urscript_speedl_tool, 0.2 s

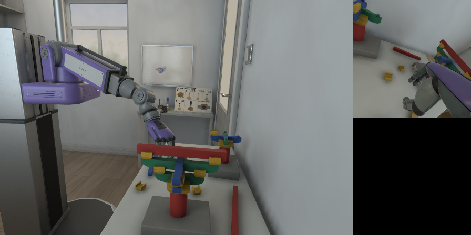R -30 294 641, 1 100 0, 67 0 -74, 38, tips 15 21 122, 24 74 123, 7 74 123, -8 31 78, -18 32 70. Base. Camera 1149, 1 23 97, 100 -4 0

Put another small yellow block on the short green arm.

speedl(in_tool([-0.217, -0.048, 0.123, 0.02, -0.02, -0.78]), a=5)
rq_move(151)
set_thumb([0.000, 0.000, 0.000])
set_index([0.000, 0.000, 0.000])
set_middle([0.000, 0.000, 0.000])
set_ring([0.000, 0.000, 0.000])
set_little([0.000, 0.000, 0.000])
set_base([0.000, 0.000, 0.00])
